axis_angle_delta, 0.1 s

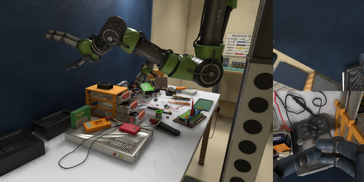R 515 -106 171, 43 16 -89, -3 99 16, 0, tips 0 -4 129, 12 4 131, -12 5 130. L 561 444 408, 93 35 -9, 12 -54 -83, 126, tips 0 75 145, 12 -74 147, -12 -74 147. Base. Camera -6 884 475, 45 -84 -30, -87 -48 3

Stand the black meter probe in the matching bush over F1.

right position: 0.0 0.2 -1.3; rotation: -0.30 0.19 0.94 10.2; gripper: 0.4; thumb: 0.0 -0.7 0.1; index: 0.0 0.7 0.0; middle: 0.0 0.6 0.0
left position: 0.0 0.0 0.0
base: 0.0 0.0 0.0
